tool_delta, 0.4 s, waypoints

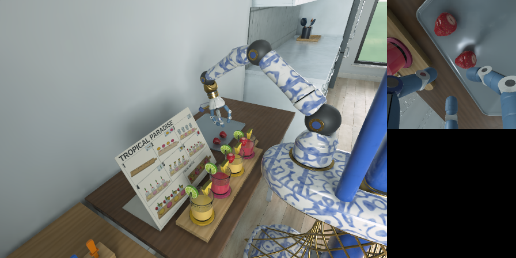R 136 590 1023, 31 92 -25, 16 21 97, 46, tips 0 -31 147, 27 16 147, -27 16 147. Base. Camera 691, -2 52 85, 100 4 0

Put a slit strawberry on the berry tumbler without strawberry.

R523519553500504507499t500500500i500500500m500500500 B500500500
